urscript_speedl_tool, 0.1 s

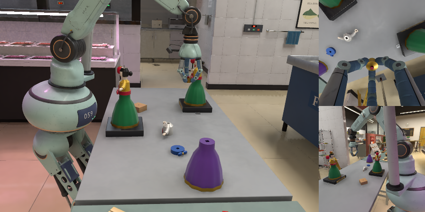R 132 265 1103, 1 100 0, 79 -1 61, 18, tips 0 -17 146, 15 9 146, -14 8 146. Base. Camera 476, 1 33 94, 100 -3 0

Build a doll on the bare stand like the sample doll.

speedl(in_tool([0.085, -0.201, -0.088, -0.03, -0.03, 0.00]), a=5)
rq_move(250)
set_thumb([0.000, 0.000, 0.000])
set_index([0.000, 0.000, 0.000])
set_middle([0.000, 0.000, 0.000])
set_base([0.000, 0.000, 0.00])
